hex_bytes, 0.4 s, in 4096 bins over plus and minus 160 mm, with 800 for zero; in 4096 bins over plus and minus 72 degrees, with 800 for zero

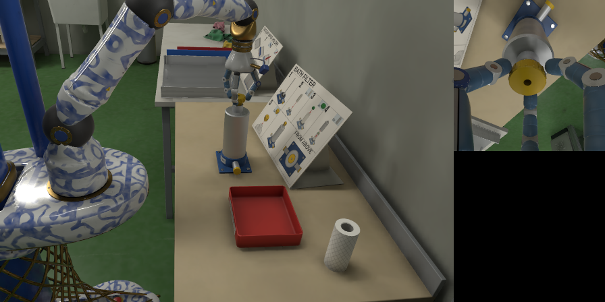R 61 444 1015, 0 100 0, -97 0 -26, 43, tips 0 -32 145, 26 14 146, -23 15 146. Base. Camera 691, 3 54 84, 100 -6 0

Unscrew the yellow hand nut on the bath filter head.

7FF7FE8047FC803DA89868007EC80E80F80F7FD7D880F800800800800
